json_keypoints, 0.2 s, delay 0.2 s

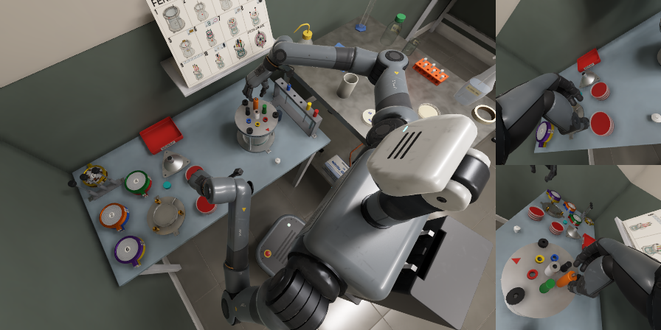R 588 -300 256, 1 2 -100, 50 87 2, 31, tips 17 23 124, 26 71 125, 6 71 124, -13 40 67. L 475 131 244, 1 1 -100, -100 -3 -1, 37, tips 17 -20 124, 26 -73 125, 6 -73 125, -13 -40 66. Base. Camera 180 229 1043, 27 -30 -92, -77 -64 -2
{"right": {"points": [587.0, -302.6, 376.4, 575.2, -321.9, 255.8, 600.6, -277.6, 257.1], "thumb": [16.9, 23.2, 124.1], "index": [25.7, 71.0, 124.9], "middle": [5.6, 70.6, 124.3], "ring": [-13.1, 40.2, 66.7]}, "left": {"points": [474.5, 129.6, 364.2, 446.8, 130.4, 244.0, 503.5, 132.1, 244.4], "thumb": [17.2, -20.0, 123.6], "index": [25.9, -73.2, 124.8], "middle": [5.6, -73.3, 125.0], "ring": [-13.1, -40.5, 66.5]}, "base": [0.0, 0.0, 0.000]}

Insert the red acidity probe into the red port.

{"right": {"points": [544.1, -334.9, 405.9, 534.9, -357.1, 285.6, 553.2, -309.4, 286.2], "thumb": [17.0, 23.0, 124.1], "index": [25.6, 71.2, 124.8], "middle": [5.6, 70.2, 124.3], "ring": [-13.2, 40.3, 66.2]}, "left": {"points": [474.1, 129.8, 364.3, 446.4, 130.6, 244.2, 503.2, 132.3, 244.5], "thumb": [17.3, -20.1, 123.6], "index": [26.0, -73.5, 125.0], "middle": [5.6, -73.1, 125.0], "ring": [-13.2, -40.5, 66.6]}}
